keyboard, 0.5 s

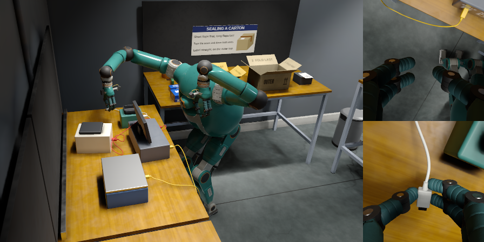R -404 960 1871, 3 100 1, 65 -1 -76, 11, tips 0 -14 145, 12 13 146, -12 15 146. L 127 772 1480, 0 100 -1, -60 1 80, 22, tips 0 21 145, 12 -19 146, -12 -19 147. Base. Camera 1050, 2 48 87, 100 -4 0

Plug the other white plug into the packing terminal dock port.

R> d104 r23 w73 i3 e6 l1 x11
